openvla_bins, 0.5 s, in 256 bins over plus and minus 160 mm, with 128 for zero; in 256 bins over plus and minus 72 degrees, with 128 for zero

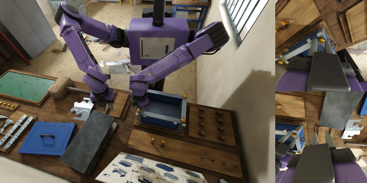R -148 80 643, 4 62 78, -100 5 1, 27. L 14 94 712, 4 62 78, -54 -65 54, 27. Base. Camera 765, -4 -62 -78

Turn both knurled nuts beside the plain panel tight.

217 128 162 127 118 115 73 199 131 100 124 81 69 74 128 128 128
